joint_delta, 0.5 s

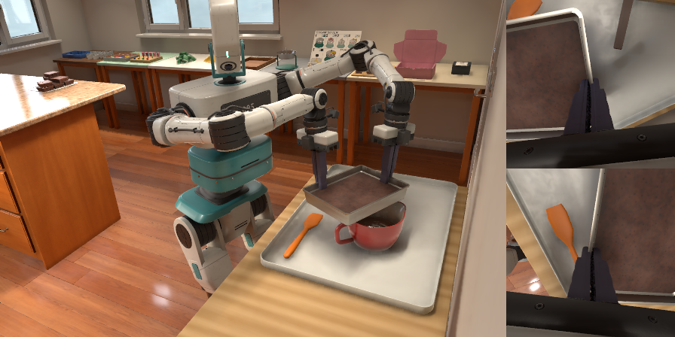R joints 102 3 -89 97 -86 92 12, 392 55 167, 14 -2 -99, 98 -15 14, 3. L joints 118 38 -120 86 -61 76 -150, 515 207 168, -1 -13 -99, 16 98 -13, 3. Torso joints 372. Base. Camera 1073 -793 762, -68 59 -44, 68 73 -7

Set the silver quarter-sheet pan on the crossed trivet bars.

R500504500508496498505497 L498502502497504500496497 B500500665
